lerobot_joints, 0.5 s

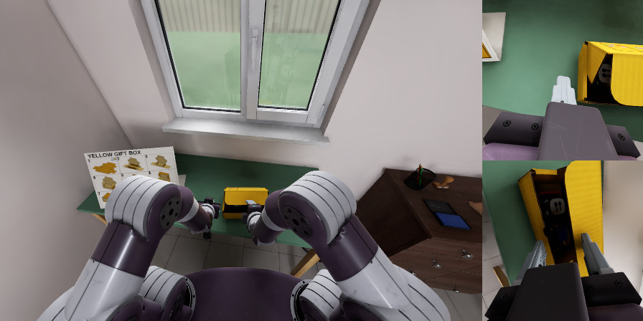R joints -39 -6 57 120 31 -39 -88, 380 -21 882, 71 16 -68, 69 1 72, 60. L joints -14 -17 71 112 23 -34 -16, 416 150 870, 72 4 -69, -4 -99 -11, 0. Torso joints 640. Base. Camera 22 3 1520, 72 2 -69, 3 -100 0
{"right_j1.pos": -39.0, "right_j2.pos": -5.9, "right_j3.pos": 56.5, "right_j4.pos": 119.8, "right_j5.pos": 31.1, "right_j6.pos": -38.6, "right_j7.pos": -88.4, "right_grip.pos": 64, "left_j1.pos": -14.0, "left_j2.pos": -16.6, "left_j3.pos": 71.0, "left_j4.pos": 112.3, "left_j5.pos": 22.9, "left_j6.pos": -34.0, "left_j7.pos": -15.6, "left_grip.pos": 0, "t1.pos": 640.0, "forward.pos": 0.0, "left.pos": 0.0, "turn_left.pos": 0.0}

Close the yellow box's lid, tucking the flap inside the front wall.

{"right_j1.pos": -40.3, "right_j2.pos": 5.5, "right_j3.pos": 49.3, "right_j4.pos": 124.9, "right_j5.pos": 27.4, "right_j6.pos": -46.7, "right_j7.pos": -81.7, "right_grip.pos": 64, "left_j1.pos": -0.3, "left_j2.pos": -1.6, "left_j3.pos": 59.6, "left_j4.pos": 90.1, "left_j5.pos": 29.7, "left_j6.pos": 11.9, "left_j7.pos": -31.6, "left_grip.pos": 0, "t1.pos": 642.3, "forward.pos": -0.1, "left.pos": 0.1, "turn_left.pos": 0.0}
